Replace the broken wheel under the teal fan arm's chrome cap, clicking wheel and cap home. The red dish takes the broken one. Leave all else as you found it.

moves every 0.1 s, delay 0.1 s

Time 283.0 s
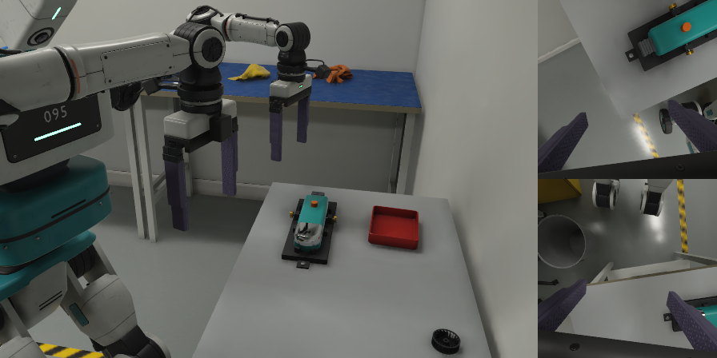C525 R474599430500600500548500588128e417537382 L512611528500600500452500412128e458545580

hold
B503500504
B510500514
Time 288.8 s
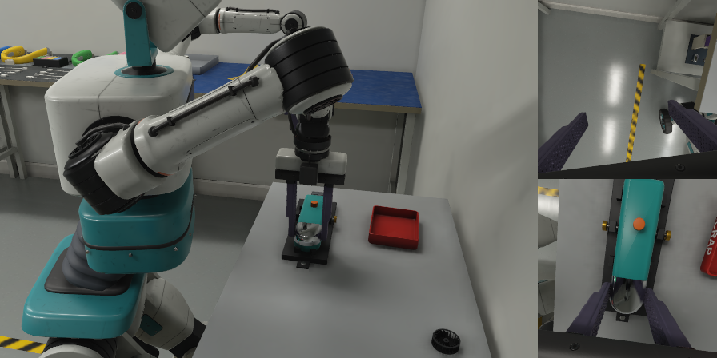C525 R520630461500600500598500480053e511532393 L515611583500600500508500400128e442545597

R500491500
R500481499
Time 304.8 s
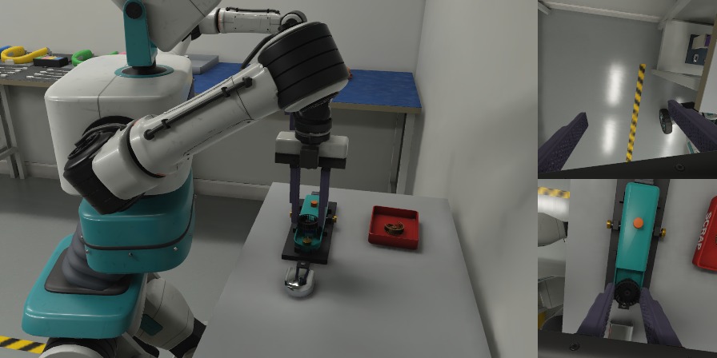C525 R519621459500600500598500480040e509530389 L515611583500600500508500400128e442545597

R501510500
R501520500
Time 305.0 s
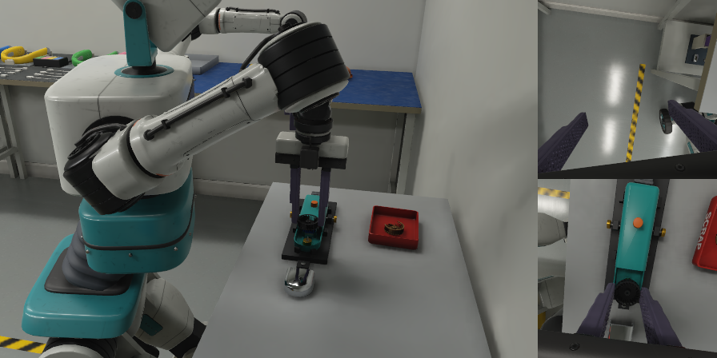C525 R519621459500600500598500480040e509530389 L515611583500600500508500400128e442545597

R500520499
R500514499
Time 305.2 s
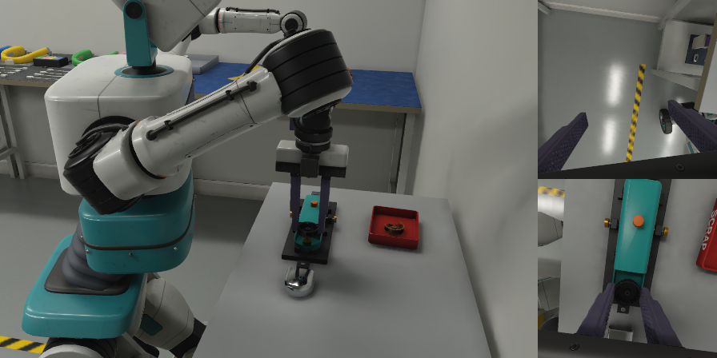C525 R519626459500600500598500480040e510532390 L515611583500600500508500400128e442545597

R500511500e501501503
R500512499
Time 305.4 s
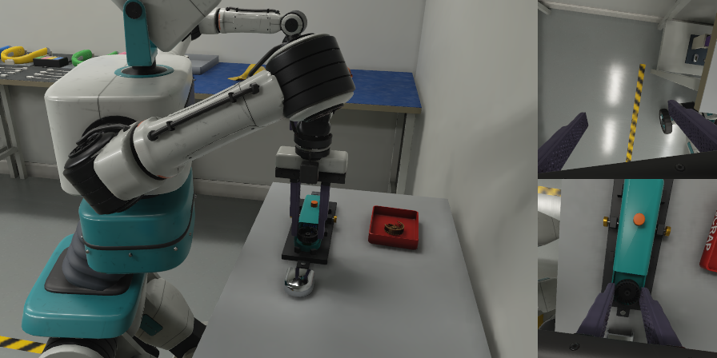C525 R519629459500600500598500480040e511533390 L515611583500600500508500400128e442545597

R500512498
R499515497
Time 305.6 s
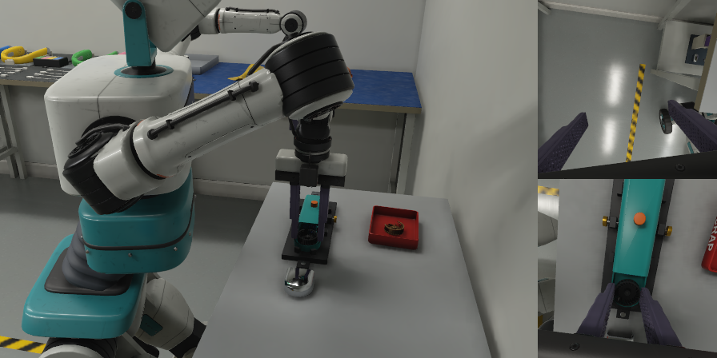C525 R519630459500600500598500480040e511533391 L515611583500600500508500400128e442545597

R499516497
hold
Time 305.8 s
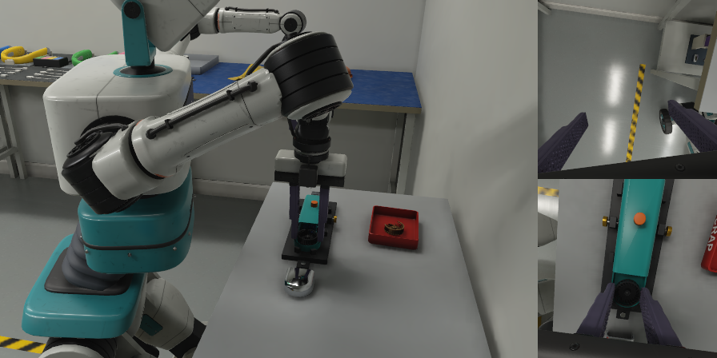C525 R519630459501600501598499480040e511533390 L515611583500600500508500400128e442545597

hold
hold
R500507498
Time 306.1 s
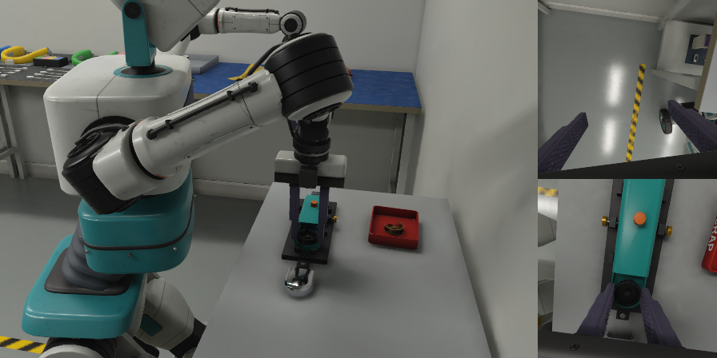C525 R519630459501600501598500480040e511533390 L515611583500600500508500400128e442545597

R500500499499500501517
R500499499
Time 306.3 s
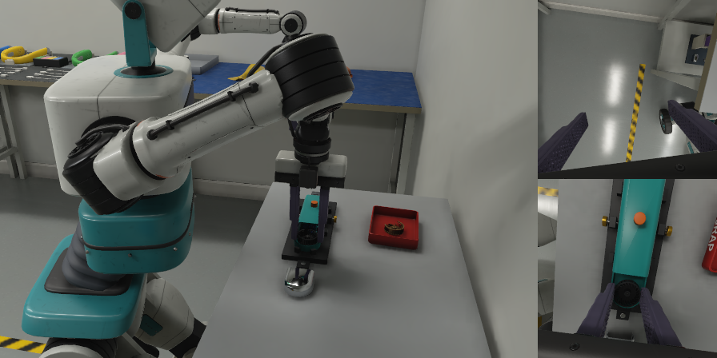C525 R519630459500600501598500480040e511533390 L515611583500600500508500400128e442545597

hold
hold
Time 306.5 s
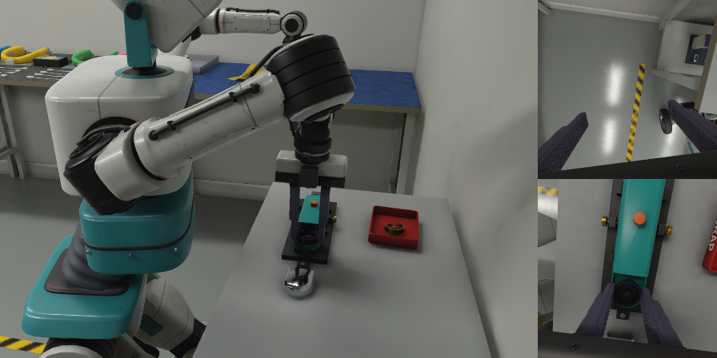C525 R519630459500600500598500480052e511533390 L515611583500600500508500400128e442545597

R500497500
R500485501
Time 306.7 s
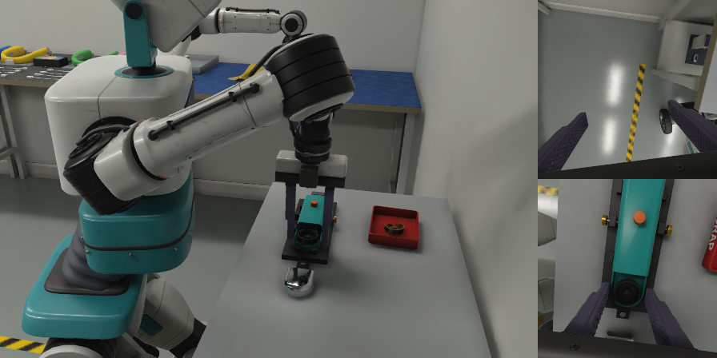C525 R519630459500600500598500480057e511533390 L515611583500600500508500400128e442545597

R500474499500500500513
R497475486
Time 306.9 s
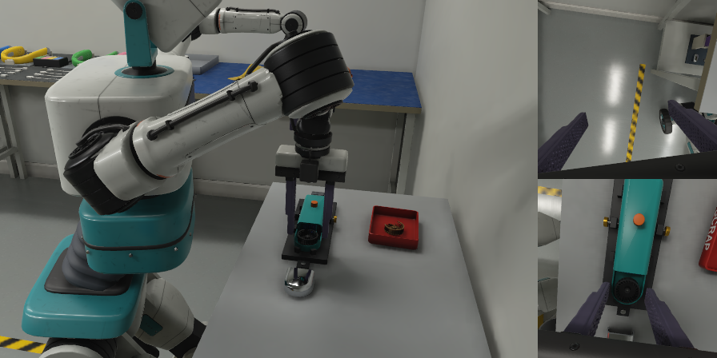C525 R519626459500600500598500480067e511532390 L516611583500600500508500400128e442545597

R494483472
R493494464
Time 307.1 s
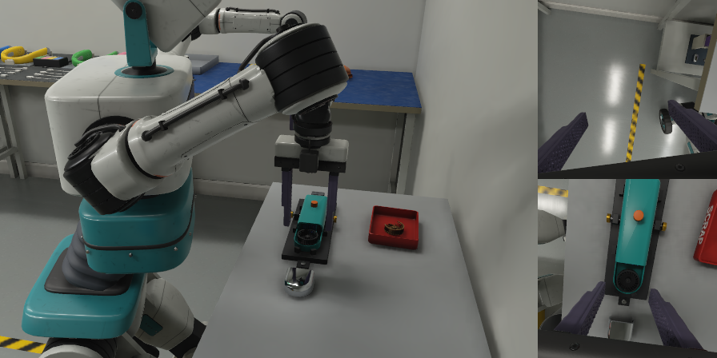C525 R519621455500600500598500480070e508530386 L515611583500600500508500400128e442545597

R492503462e486500465
R492510463
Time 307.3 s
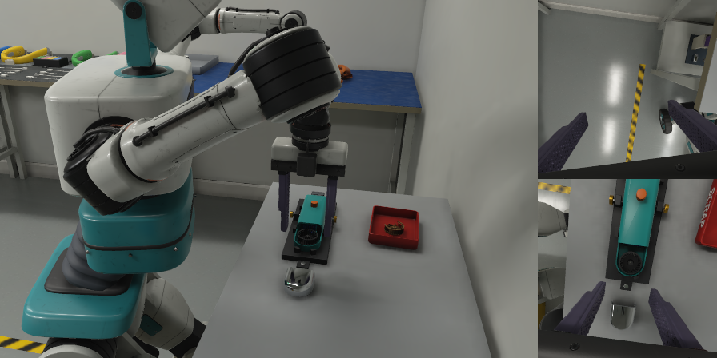C525 R517620447500600500598500480070e505530378 L515611583500600500508500400128e442545597

R493514464
R494516469
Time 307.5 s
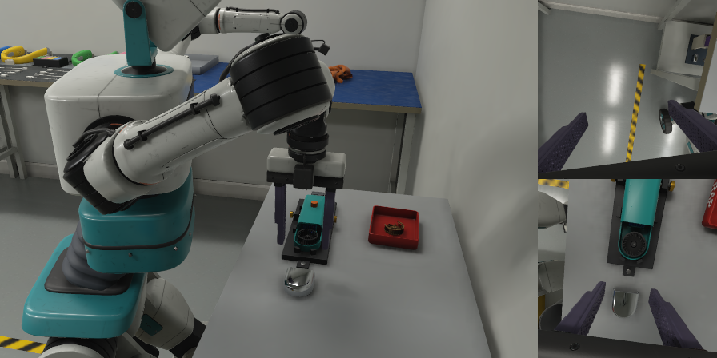C525 R515623439500600500598500480070e502530371 L515611583500600500508500400128e442545597

R495514475
R497508486
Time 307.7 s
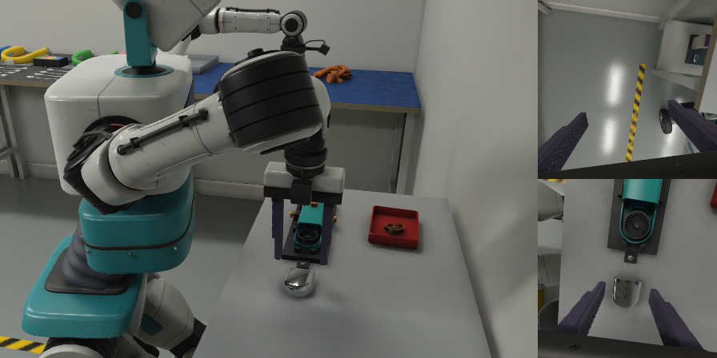C525 R514626432500600501598500480070e500533364 L515611583500600500508500400128e442545597

hold
hold
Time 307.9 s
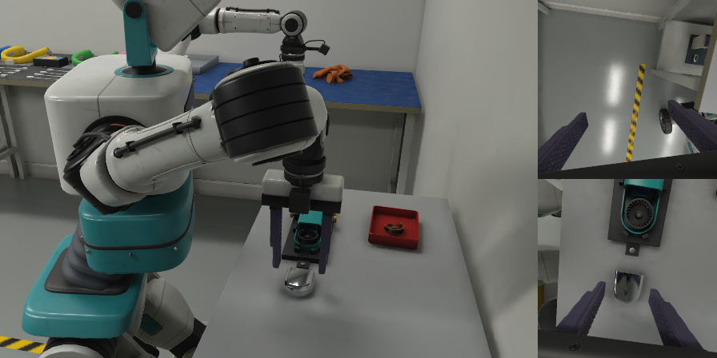C525 R514627430500600500598500480070e499534361 L515611583500600500508500400128e442545597

hold
R500511500
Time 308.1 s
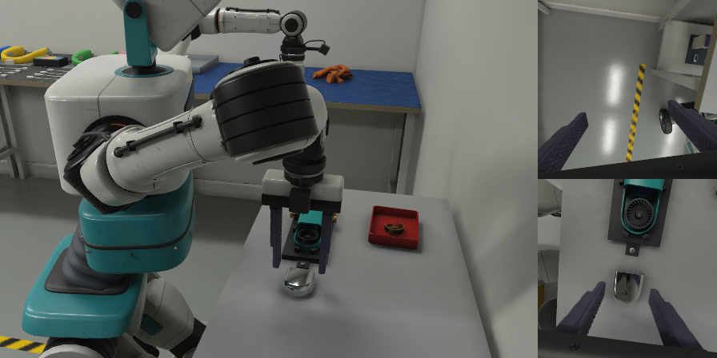C525 R514627430500600500598500480070e499534361 L515611583500600500508500400128e442545597

R500521500
R500521500e507505505
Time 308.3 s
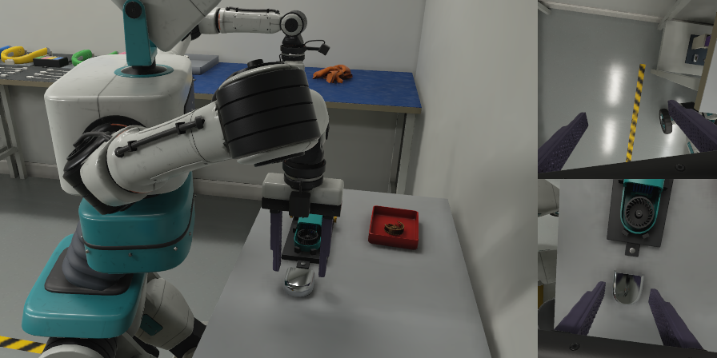C525 R514631430500600500598500480070e499535361 L515611583500600500508500400128e442545597

R500515501
R500508500
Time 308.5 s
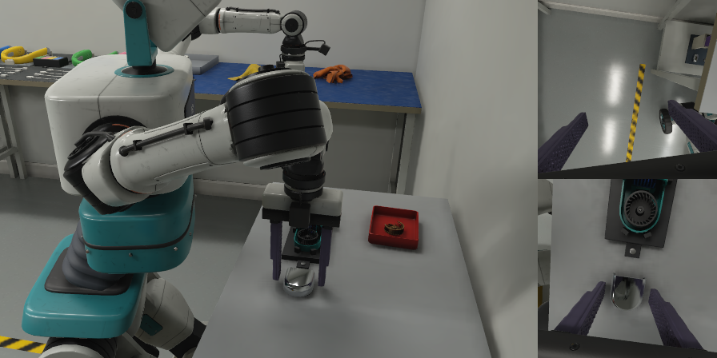C525 R514635430500600500598500480070e501536362 L515611583500600500508500400128e442545597

hold
R500500500
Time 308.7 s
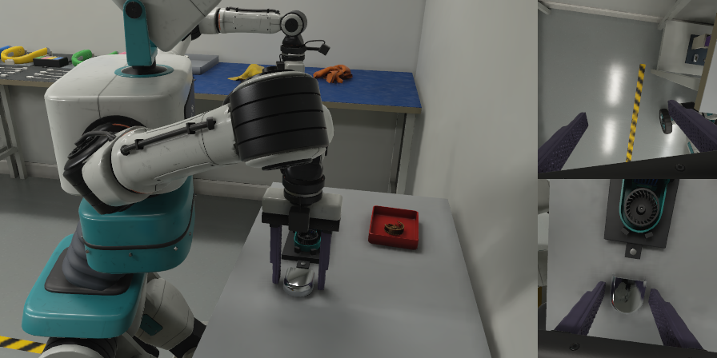C525 R514636430500600500598500480070e502537363 L515611583500600500508500400128e442545597

R500500500500500500470
hold
R500500500
hold
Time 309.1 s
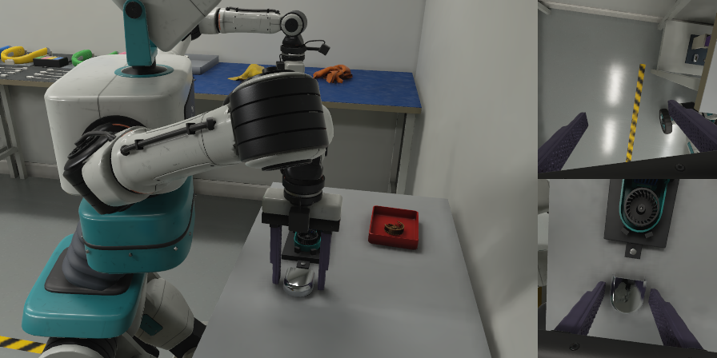C525 R514636430500600500598500480070e502537363 L515611583500600500508500400128e442545597

hold
hold
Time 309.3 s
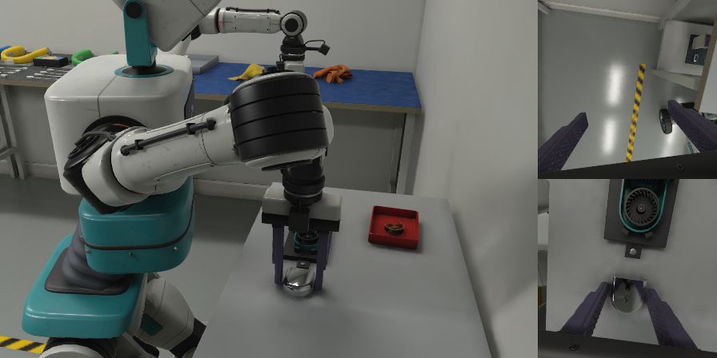C525 R514636430500600500598500480053e502537363 L515611583500600500508500400128e442545597

R500498500
R501486502
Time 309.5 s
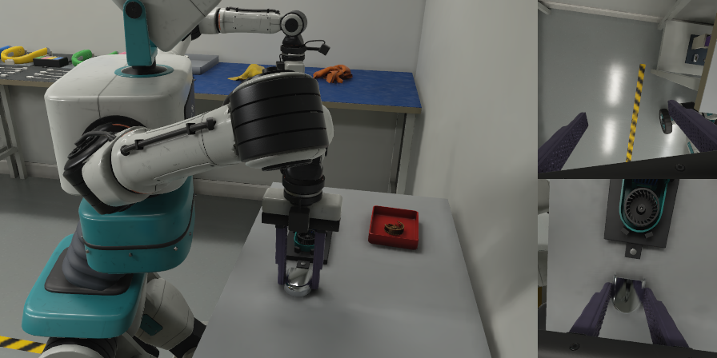C525 R514636430500600500598500480049e502537363 L515611583500600500508500400128e442545597

R501472505
R503464517
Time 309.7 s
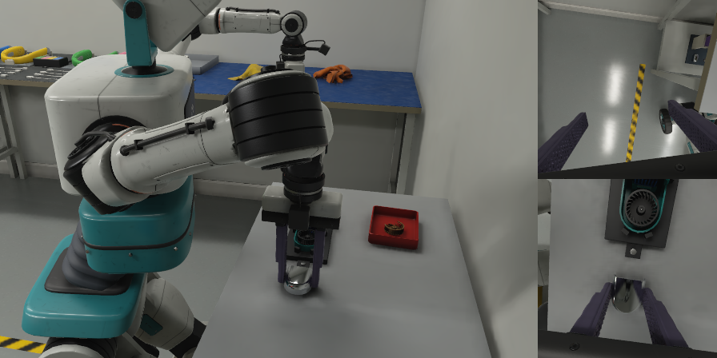C525 R514634430500600500598500480049e501536363 L515611583500600500508500400128e442545597

R506463530
R508470541e509481537
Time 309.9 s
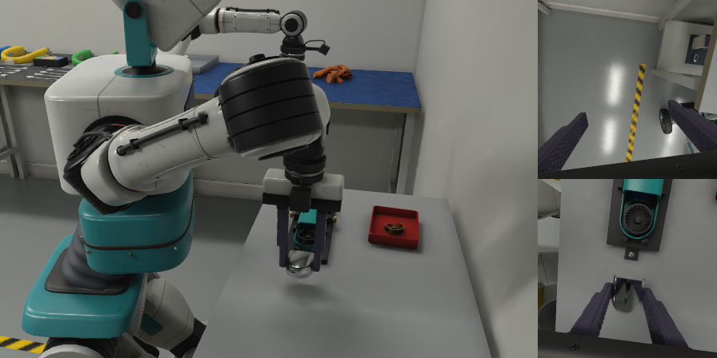C525 R514626433500600500598500480049e500533364 L515611583500600500508500400128e442545597

R509480547e512485544
R510492547
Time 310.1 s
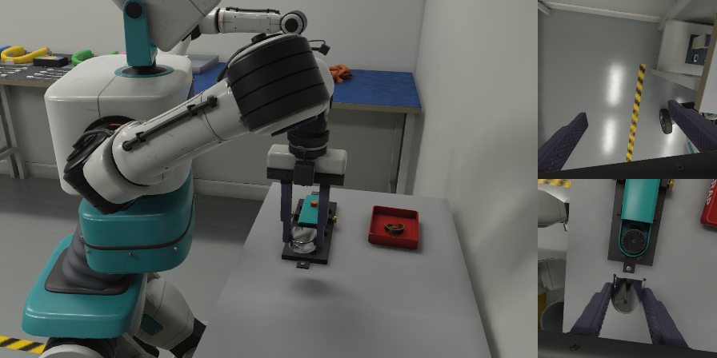C525 R516619442500600500598500480049e502529372 L515611583500600500508500400128e442545597

R509503542
R506513528
